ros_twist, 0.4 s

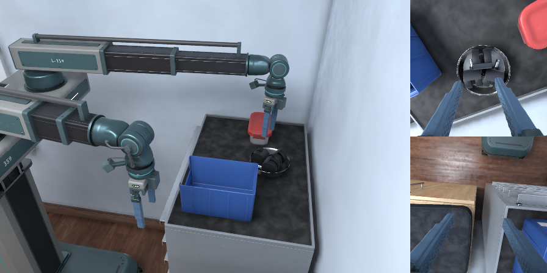R 562 -237 167, 0 0 -100, 0 100 0, 80. L 863 207 167, -3 -9 -100, 37 92 -9, 53. Camera 842 -841 870, -16 80 -58, 98 19 0

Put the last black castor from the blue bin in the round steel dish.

right_twist: {linear: {x: 0.000, y: 0.000, z: -0.003}, angular: {x: 0.00, y: 0.00, z: 0.00}}
right_gripper: {position: 0.080}
left_twist: {linear: {x: 0.001, y: 0.001, z: -0.004}, angular: {x: 0.00, y: 0.00, z: 0.00}}
left_gripper: {position: 0.053}
